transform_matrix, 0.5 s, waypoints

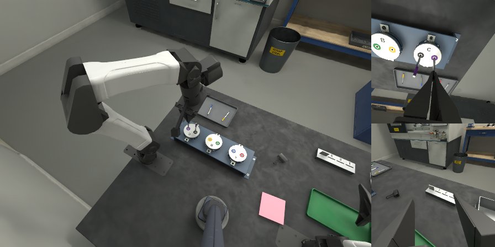R 283 -369 128, 80 53 -27, 58 -81 14, 75. L 221 211 114, 25 1 -97, -1 100 1, 4. Camera -99 36 633, 48 28 -83, 51 -86 0
right matrix: 0.145 0.577 0.804 0.283 0.268 -0.805 0.529 -0.369 0.953 0.138 -0.271 0.128; gripper: 0.075
left matrix: -0.968 -0.007 0.252 0.221 -0.005 1.000 0.008 0.211 -0.252 0.007 -0.968 0.114; gripper: 0.004

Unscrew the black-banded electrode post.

right matrix: 0.145 0.576 0.804 0.283 0.268 -0.806 0.529 -0.369 0.952 0.138 -0.271 0.128
left matrix: -0.476 -0.871 0.126 0.220 -0.840 0.492 0.229 0.211 -0.261 0.003 -0.965 0.114; gripper: 0.000
